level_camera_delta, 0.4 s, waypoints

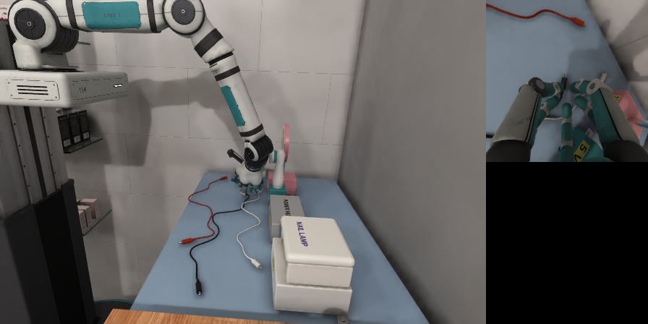R 31 420 966, -10 77 63, 99 11 3, 28, tips 0 -22 147, 21 -7 147, 13 17 146, -13 18 146, -21 -7 146. Base. Camera 467, 1 32 95, 100 -4 0

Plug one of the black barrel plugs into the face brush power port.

R495518522499500504502t500500500i501500500m500501500r500501500l499500500 B500500500
